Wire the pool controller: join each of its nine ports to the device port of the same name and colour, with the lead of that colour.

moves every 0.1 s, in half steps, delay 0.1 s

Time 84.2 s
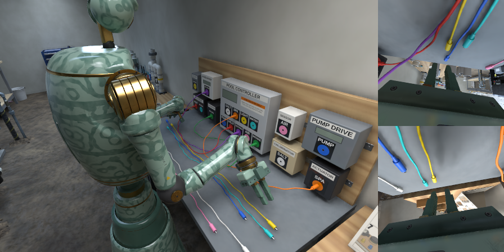C529 R564645370541571443582498557020e480619365 L464647556474571566407500463021e412620491

R507514461 L494504485
hold
hold
hold
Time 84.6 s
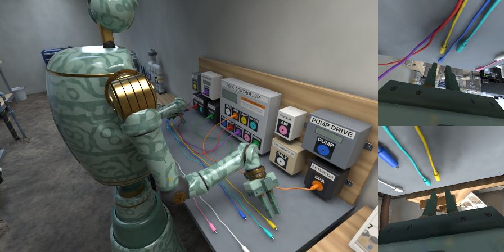C529 R566649360533571438588500547020e483619362 L462649552467571563412500453021e415620487

hold
hold
L500498502
R498498500
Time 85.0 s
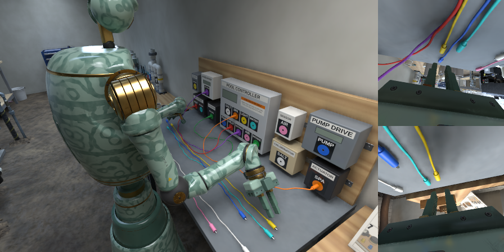C529 R566649360533571438588500548020e483619362 L462649552467571563411500453021e415620487

hold
R498500500
hold
R498502500 L500502500500500498497
R498516500 L501522498500504498500
R498532499 L503542497500508500500
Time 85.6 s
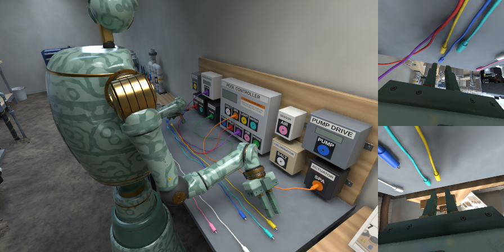C529 R566649360533571438588500548020e483619362 L462649552467571563411500454017e415620487

R498538499 L503546497
R498536499 L501538498500504500500e489500513
R498530500 L502528500e493498512
R498524500501500498500 L502522500e496498509
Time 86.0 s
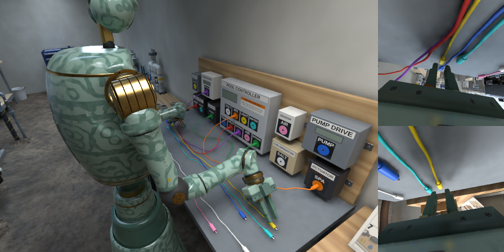C529 R565657360533571438588501548020e482619361 L463657552470571564410500457018e413620489

R500522500 L502518500
R500522498 L500516500
R500512500500500500500 L500510500
hold
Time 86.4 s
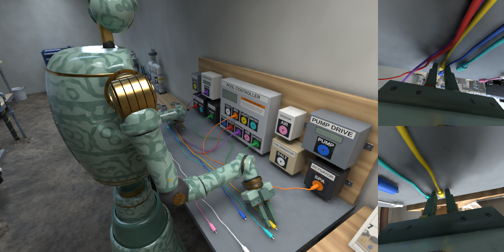C529 R565661360534571438588499547020e482619361 L463661552470571564410500457018e412620490

hold
R498506500500500502480 L500510500500500498483
hold
L500510502
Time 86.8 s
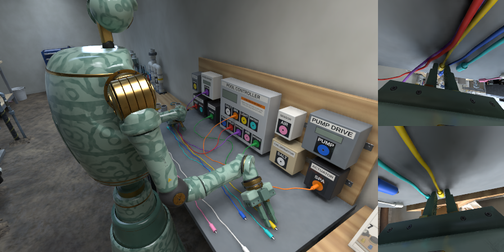C529 R565661360535570438588499547013e482619361 L463661552469570564410500457013e413620490

R498506500
R497492505500496502500 L503498497498506499500
R493466512500488502500 L508474490498516499500
R489440525500480502500e480502486 L510452489498524499500
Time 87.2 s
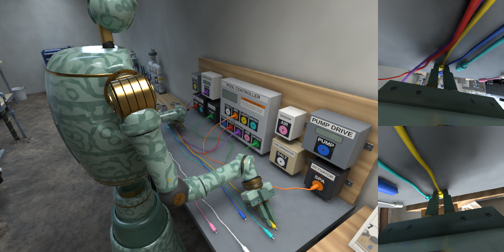C529 R565661361535571438588499548012e482619360 L463661551470570565409499458013e412620490

R484434539500474500500e481502488 L507436494500530498500
R483440558500470500500e481504496 L507436504500532500500
R482452578500466500500e485504506 L509440520500532500500
R480458591500462500500e488502509 L510442535500534500500
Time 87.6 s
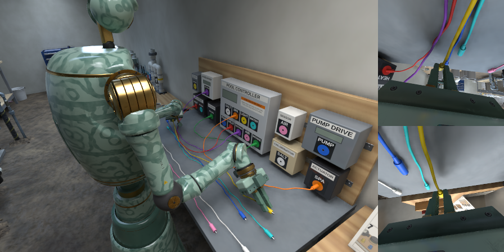C529 R563650367544571444579499561012e478620358 L465651550483571568403500475013e405620492

R481462595500462500500e493502512 L508446541500534500500
R479462595500462500500e499502515 L506446544500534500500
R479464595502462500500e502502516 L506446544498534499500
R479464595502462500500e504500518 L508446543498534500500
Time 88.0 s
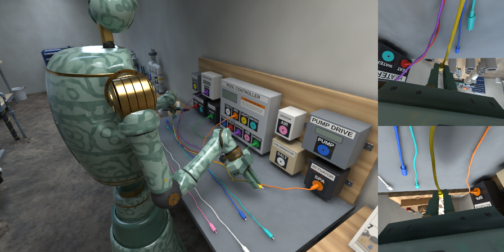C529 R558640389558571460557500582012e476620361 L467637558502571571400500503013e397616503

R480464597502462500500e509500520 L508446543500534500500
R477464596500462500500e514498523 L506446544500532498500
R477464596500462500500e515498527 L506448544500534498500
R477464596502462500500e516498531 L508446541500534500500
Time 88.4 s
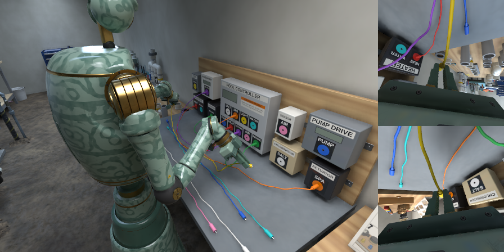C529 R553633409567571478532499595012e478620366 L469626567520571568404500528013e390609516

R476464598502462500500e518496533 L507446539500534500500
R475462596502462500500e523494536 L508448541500534498500
R475462596500462502500e523492538 L510450541500534498500
R480466597500462502500 L514452542498534500500
